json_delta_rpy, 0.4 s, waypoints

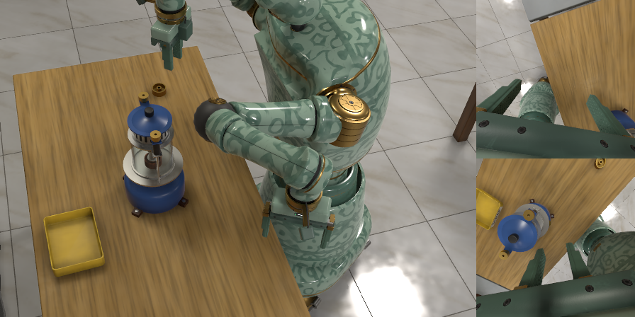R 459 -7 390, -1 0 -100, -68 -73 1, 36. L 344 473 276, 0 0 -100, 85 -53 0, 110. Base. Camera 760 1110 1361, -26 -60 -75, -94 35 5

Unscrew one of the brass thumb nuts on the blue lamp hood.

{"right": {"position": {"x": -0.4, "y": -0.4, "z": 0.9}, "rotation": {"roll": -0.3, "pitch": -0.4, "yaw": 0.0}}, "left": {"position": {"x": 0.4, "y": -0.4, "z": 0.0}, "rotation": {"roll": -0.2, "pitch": -0.5, "yaw": 0.0}}, "base": {"forward": 28.5, "left": 21.5, "turn_left": -2.3}}
